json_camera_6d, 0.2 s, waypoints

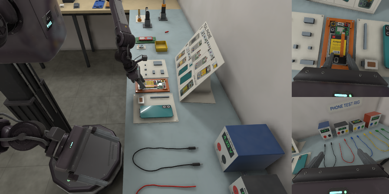R -102 173 468, 88 39 27, -15 77 -62, 110. L -17 -77 972, 45 59 67, 6 73 -68, 41. Base. Camera 681, 0 -69 -73
{"right": {"position": [-0.102, 0.173, 0.468], "rotation": [0.445, -0.511, -0.735, -0.150, 0.767, -0.624], "gripper": 0.110}, "left": {"position": [-0.017, -0.077, 0.972], "rotation": [0.889, -0.350, -0.294, 0.060, 0.727, -0.684], "gripper": 0.041}, "base": [0.000, 0.000, 0.000]}

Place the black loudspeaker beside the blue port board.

{"right": {"position": [-0.102, 0.173, 0.468], "rotation": [0.445, -0.512, -0.735, -0.150, 0.767, -0.624], "gripper": 0.110}, "left": {"position": [-0.017, -0.077, 0.972], "rotation": [0.890, -0.350, -0.293, 0.060, 0.727, -0.684], "gripper": 0.046}, "base": [0.000, 0.000, 0.000]}
